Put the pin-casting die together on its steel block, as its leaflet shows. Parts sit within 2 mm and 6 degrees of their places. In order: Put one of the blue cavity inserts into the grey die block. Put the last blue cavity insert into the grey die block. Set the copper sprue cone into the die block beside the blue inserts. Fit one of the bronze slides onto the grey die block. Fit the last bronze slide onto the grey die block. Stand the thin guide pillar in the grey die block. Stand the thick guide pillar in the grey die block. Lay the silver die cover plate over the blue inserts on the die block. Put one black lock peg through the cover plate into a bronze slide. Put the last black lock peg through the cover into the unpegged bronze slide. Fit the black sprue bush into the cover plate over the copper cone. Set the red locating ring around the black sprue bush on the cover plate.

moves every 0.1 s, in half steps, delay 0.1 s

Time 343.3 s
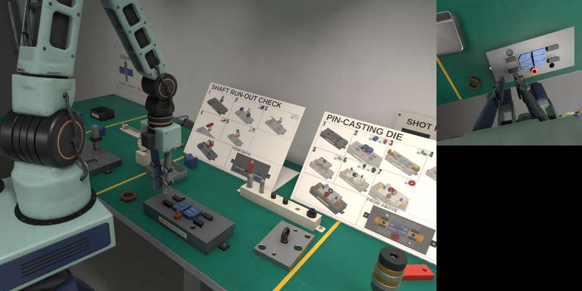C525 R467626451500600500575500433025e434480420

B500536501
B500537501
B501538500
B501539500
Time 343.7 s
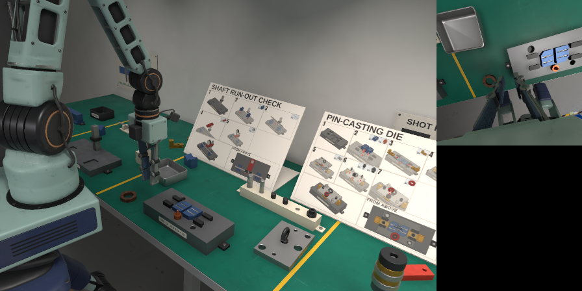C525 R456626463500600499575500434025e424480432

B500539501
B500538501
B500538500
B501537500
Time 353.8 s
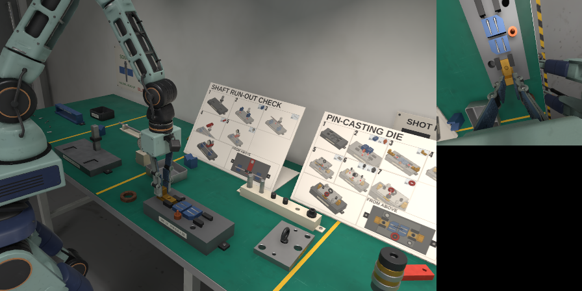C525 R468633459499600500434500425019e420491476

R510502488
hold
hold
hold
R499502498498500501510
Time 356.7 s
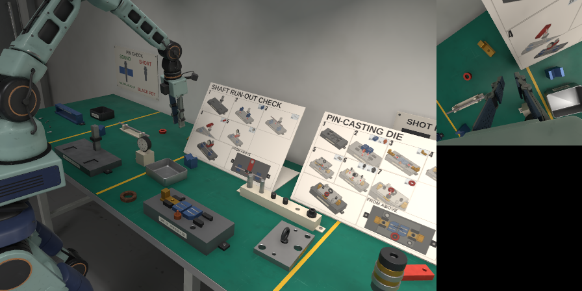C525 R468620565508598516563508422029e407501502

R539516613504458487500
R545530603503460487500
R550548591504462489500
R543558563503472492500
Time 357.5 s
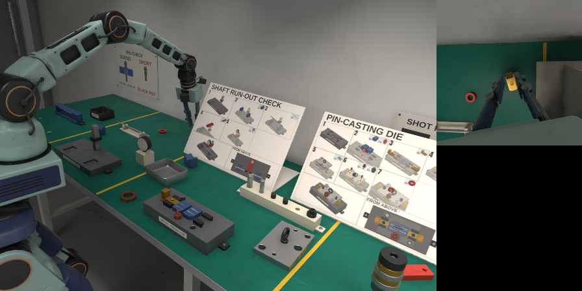C525 R481635595512597523589500454029e421531518

hold
hold
hold
R499508503500496500500
R499518507500492500500
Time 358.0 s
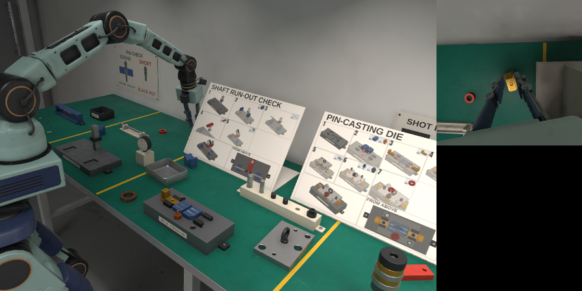C525 R481635595512597523589500454030e421531517

R502526508500494500500
R502528508
R503524505
R503518505
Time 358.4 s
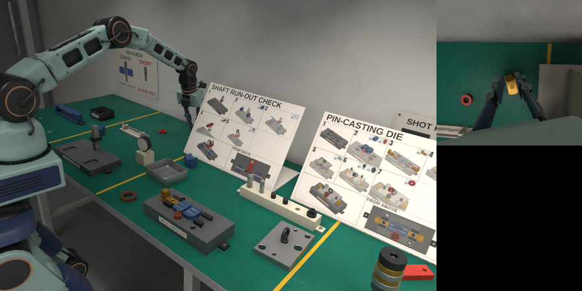C525 R481640596511597523591500458029e423536518

hold
hold
R500500500
hold
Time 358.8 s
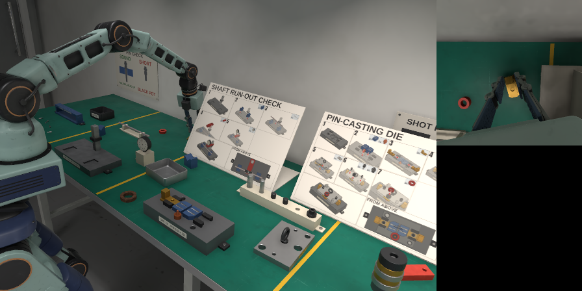C525 R481643597511597524591500458029e423538519

hold
hold
R500500500500498500480
hold
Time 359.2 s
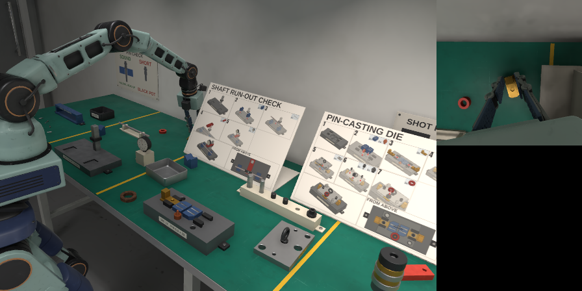C525 R481643597511597524591500458029e423538519

hold
hold
hold
hold
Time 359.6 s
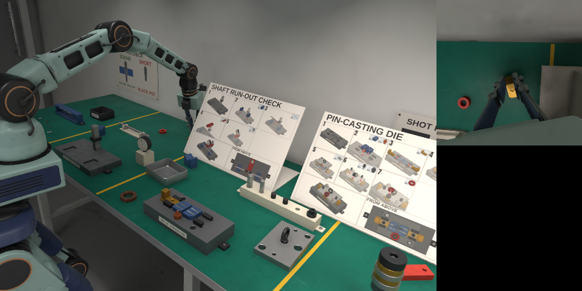C525 R481643597511597524591500459019e423538519

R500484500
R500454500
R500418500
R499388498
R491380487498506501500
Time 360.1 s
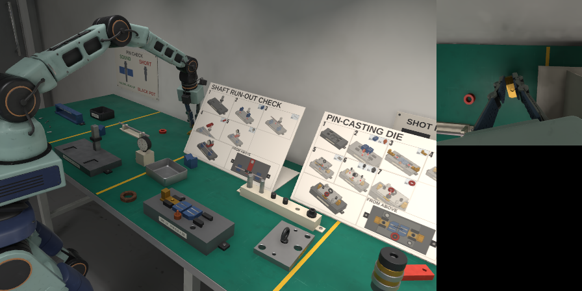C525 R481634597511596524591500459019e422533517

R479382468497512504500
R469408437496520506500
R468440406494528510500e457412455
R473468384493534513500e462422452
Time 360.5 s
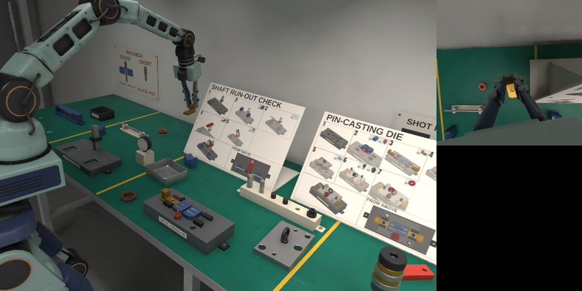C525 R477610590511597522587501451019e416515510

R484488374493536513500e473436451
R495500370491536513500e484450454
R503506373490538512500
R511508371490538512500
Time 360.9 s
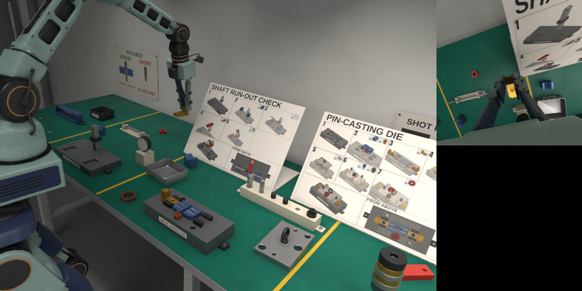C525 R474606564507598516571506430019e409500499

R516508371491538509500
R519506369491538509500
R521506373490538507500
R526506370488538508500
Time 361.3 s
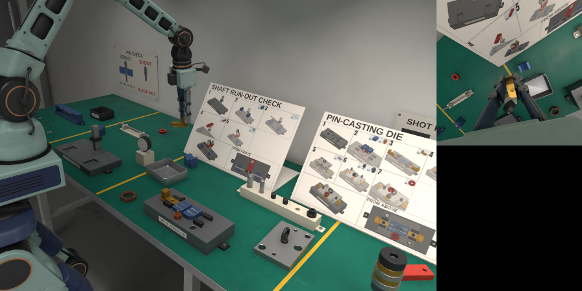C525 R476607536504600509548506413019e409493491

R527508372488538508500
R529506376490538503500
R530506377492536497500
R533504378493536495500
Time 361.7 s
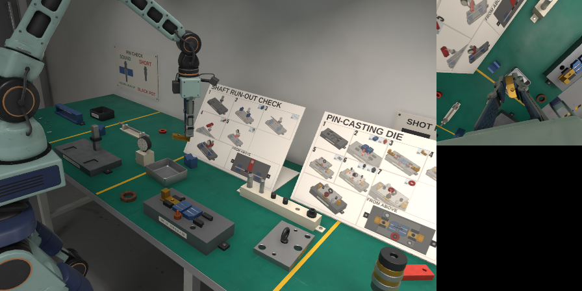C525 R482609508501600501521500402019e411491485

R535506377494538492500e509498487
R537504378493536490500
R537504378493536490500
R539504377495538489500
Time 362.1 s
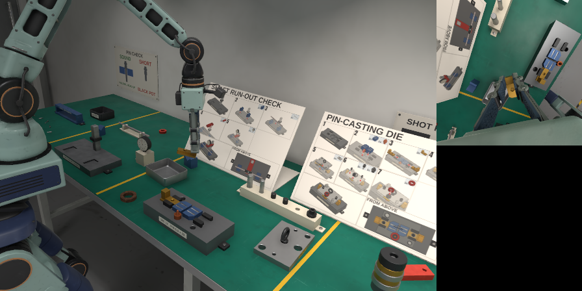C525 R490610482506600495493496400019e414490480

R539506377496538488500
R537506378496536488500
R538506380496536488500
R541512381496536488500
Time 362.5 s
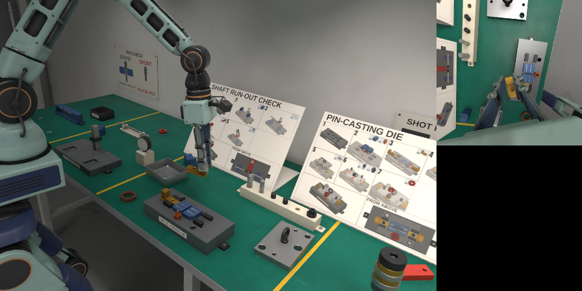C525 R498612455512599490465495406019e420491476

R542522383498536487500
R540540393498532487500
R534562407498528487500
R524570436498520492500
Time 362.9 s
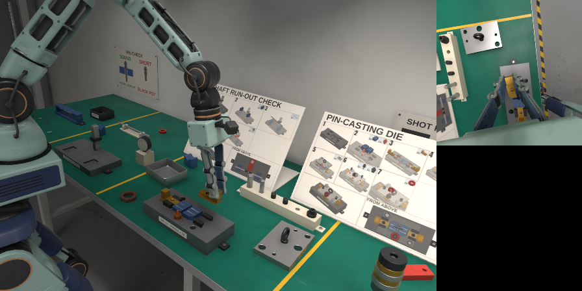C525 R507617430517597485441498419019e432497470

R512564470499510494500
R504544494
hold
hold
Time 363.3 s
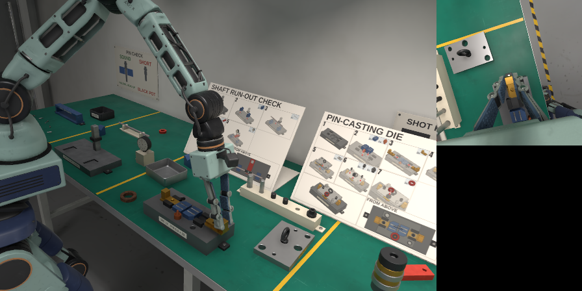C525 R510631420520596482433500425019e441504466

hold
R501500502
hold
R502504504
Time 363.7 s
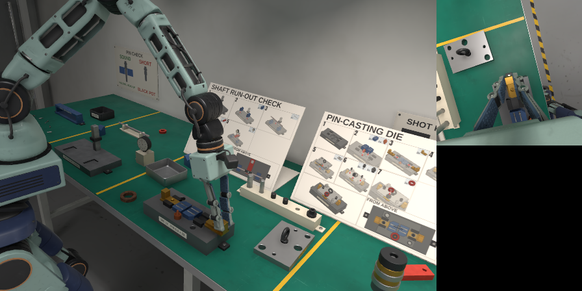C525 R510631421520596483434500425019e441504466

R503508505
R501508506
R496506506
R489502510
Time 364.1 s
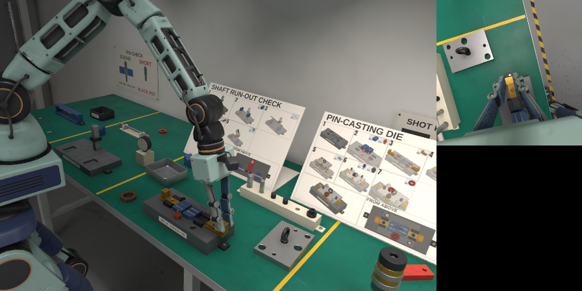C525 R511633422520596483434500425019e442505467

R485502514
hold
hold
hold
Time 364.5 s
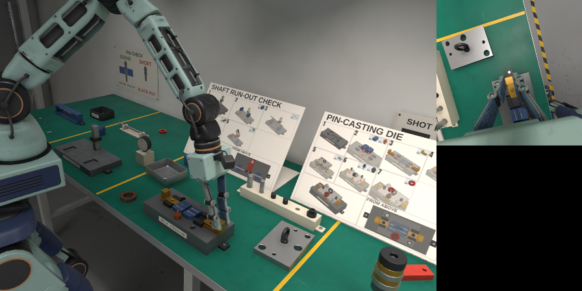C525 R509633423520596483434500425019e441504468

R487500513
R472500525
R471500526500500500500
R480500519
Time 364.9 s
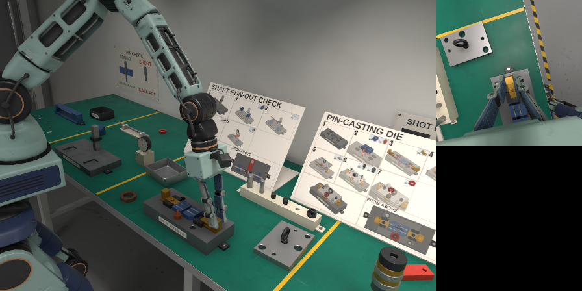C525 R506633426520596482434500425019e439503469

R491500509
R497500504
hold
hold
R500502500500500500510
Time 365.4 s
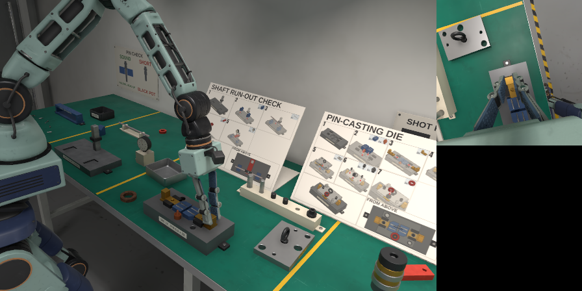C525 R503633428519597482434499425019e437501471

R500502500500500500506
hold
R500500500
R500484500
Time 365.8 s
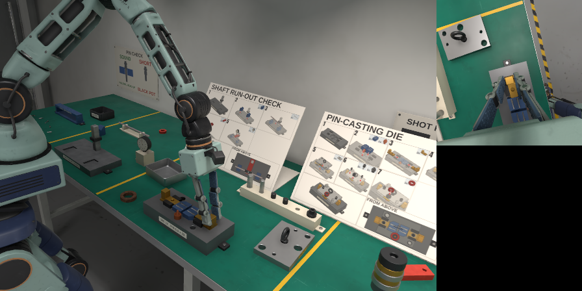C525 R503633429519597482434499425026e437502471

R500456500e476482510
R503424505e461472515
R513400518503500501500e454470514
R534416541505502506500e475490517
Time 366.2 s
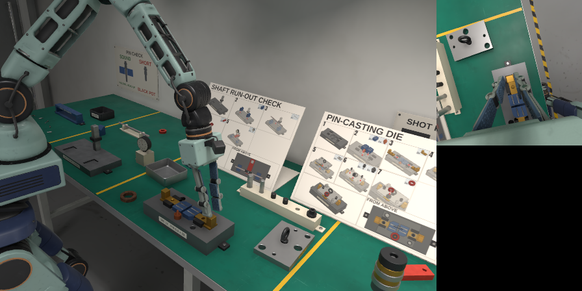C525 R503624429519597483434500425026e432498472

R559462569507502510500e519526524
R578502588508500512500e550552528
R583522597511498512500e562566525
R579526595511500512500
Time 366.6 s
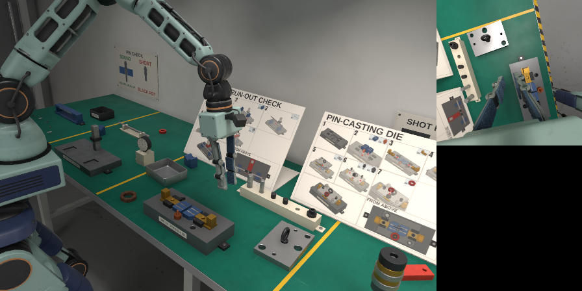C525 R515613443513598488434500425026e433501477

R579526595510500511500
R580526596512500510500
R575526592512500510500
R565528575511500508500
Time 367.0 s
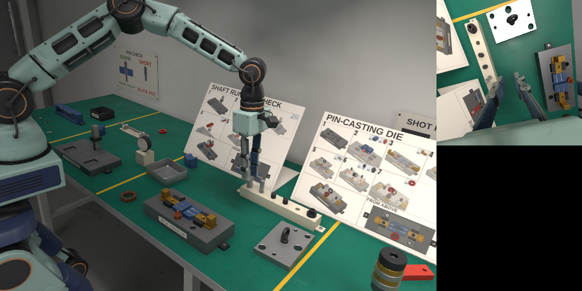C525 R532619463504600495434499425026e448519480

R542534548
R522528525504500500500
R507514510
hold
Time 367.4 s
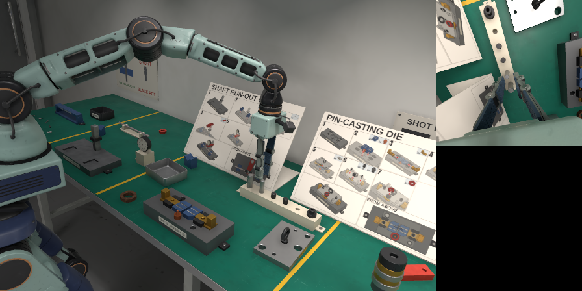C525 R541625475499600499434499425026e457534477

hold
R504510503502500499500
R506522504
R505532502
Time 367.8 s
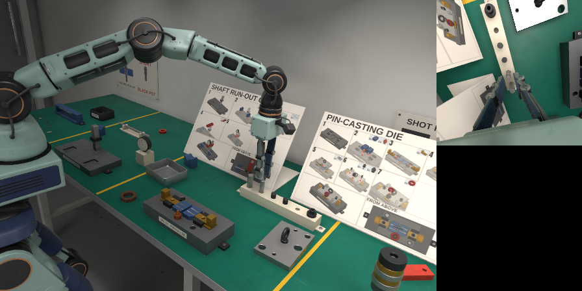C525 R542626475500600500434500425026e457534477

R503534501
R500530500
R500524500
R500514500
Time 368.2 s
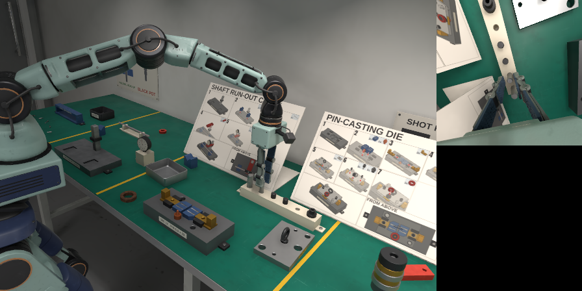C525 R542633476499600501434500425026e459538477

hold
hold
hold
R500500500500500500474
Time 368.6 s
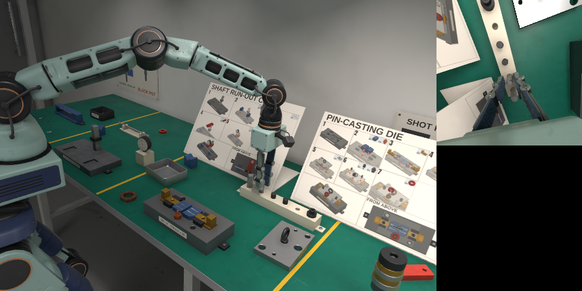C525 R542635476500600501434500425026e459539477

hold
hold
hold
hold
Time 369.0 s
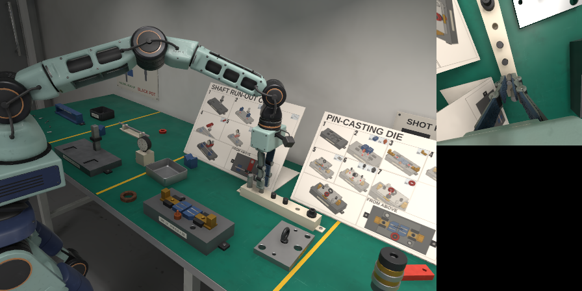C525 R542635476500600501434500425013e459539477

hold
R500490500
R500474500
R500458500
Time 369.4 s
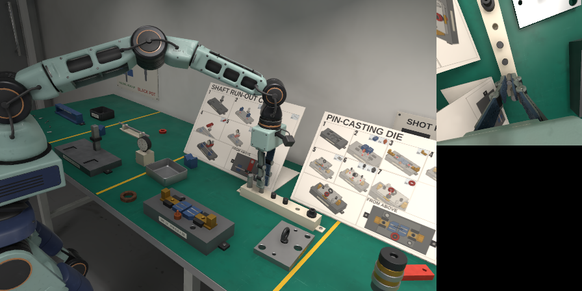C525 R542633476500600501434500425013e459538477

R497452499
R487442488501496502500
R469426469501490502500
R446428446500484500500e455414500
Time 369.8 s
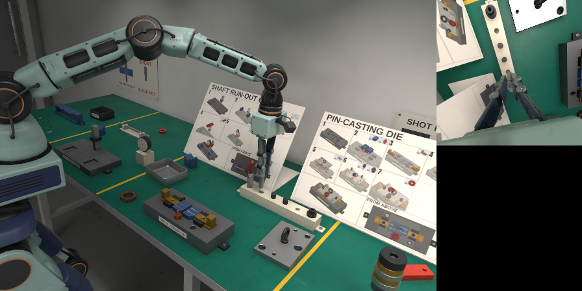C525 R541622474499600501436500423013e457532476

R429446430498480501500
R421468423498476501500
R416482417499474503500
R412492414499474503500
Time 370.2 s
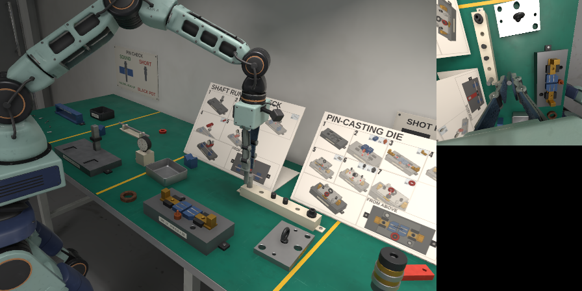C525 R525611459501600501449501414013e445513475

R414498414498474501500
R414504414498474501500
R414510414499476503500
R419524420499476503500e477472467
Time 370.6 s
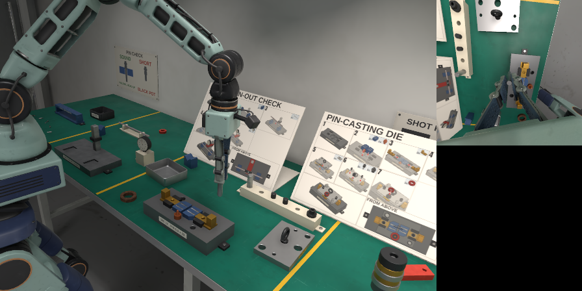C525 R506611440501600501466501406013e435499466

R427542427499478503500
R447552448498484501500
R473552473498492501500
R491538491
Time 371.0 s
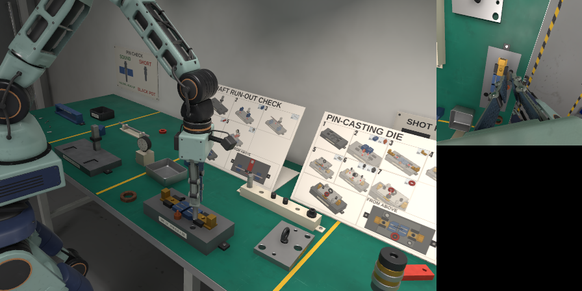C525 R493621427500600501480501402013e432495459

R499518498
hold
hold
hold
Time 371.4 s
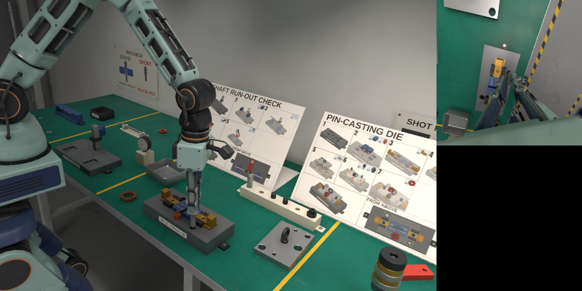C525 R492624426500600500480500402013e435496459

R499504503
R499508503
R501508502
R500508500
R500508500
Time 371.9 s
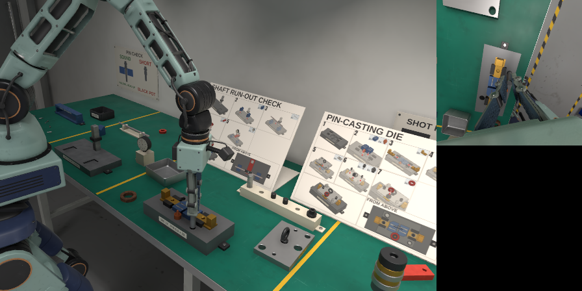C525 R492626427500600500480500402013e435497459

R500506500
R500504500
hold
hold
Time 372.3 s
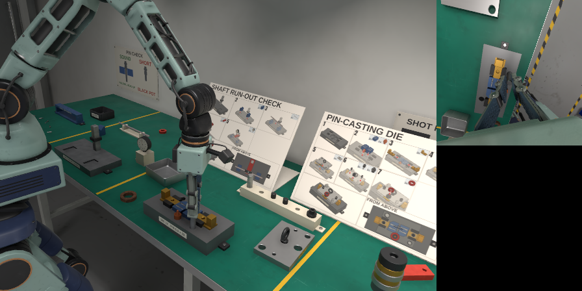C525 R492627427500600500480500402013e436498459

hold
R500512500
R500524500
R500526500
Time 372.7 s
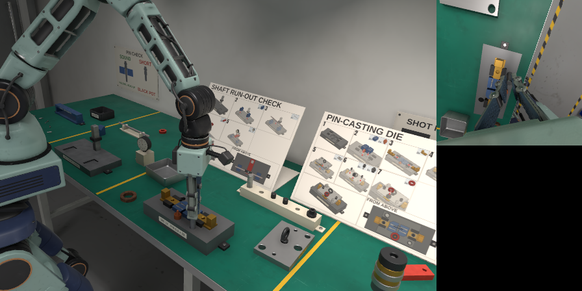C525 R492629427500600500480500402013e437498459

R500518500
R500508500
hold
hold
R500504500500500500517
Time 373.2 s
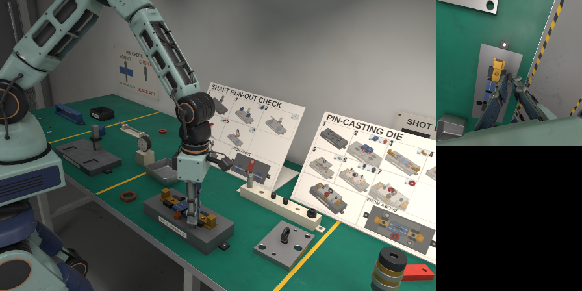C525 R492632427500600500480500402013e439500458

hold
hold
hold
hold
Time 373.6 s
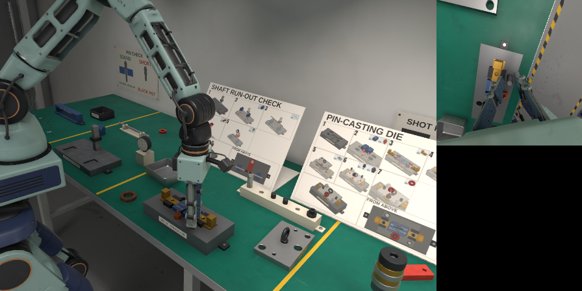C525 R492633427500600500480500402030e439500458

hold
R500484500
R500458500
R503428505
R510404515
